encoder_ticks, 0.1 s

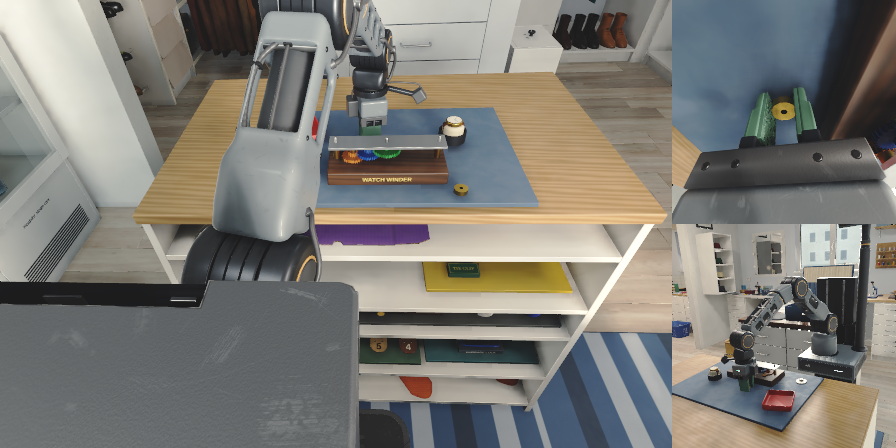R joints 13 43 81 0 56 -114, 583 -123 24, 0 1 -100, -98 -18 0, 23. Torso joints 457. Base. Camera -208 -115 503, 73 7 -68, 5 -100 -5
2200,2537,2973,2052,2685,754,23,457,0,0,2048

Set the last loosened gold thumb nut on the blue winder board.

2198,2539,2973,2045,2682,760,37,456,0,0,2048
